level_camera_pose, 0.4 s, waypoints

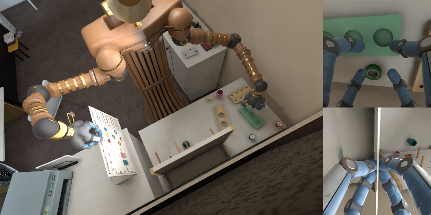R -472 789 210, 19 98 10, 93 -15 -33, 3, tips 0 -11 178, 12 0 178, 1 12 178, -11 -1 178. L 513 1310 550, 8 99 -9, -94 11 32, 67, tips 0 44 179, 43 0 179, 0 -43 179, -43 0 179. Base. Camera 2141, -15 90 41, 99 17 0
R382697302519598510593485467003t500500500i500500500m500500500r500500500 L628827387508599491406511532067t500500500i500500500m500500500r500500500 B500500500

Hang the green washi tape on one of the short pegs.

R382697302519598510593485467000t500515490i482490489m490481488r521505486 L649831393500600500405500532068
